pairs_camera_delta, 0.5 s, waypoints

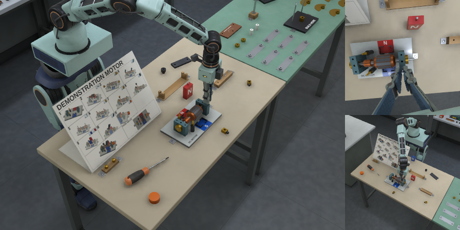R 146 -71 1763, 0 70 71, 47 -63 62, 8. Base. Camera 1301, 0 -71 -71

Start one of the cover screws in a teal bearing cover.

position x=-1 y=+8 z=+8 grip=-8 | base forward=+0 left=+0 turn_left=+0.0
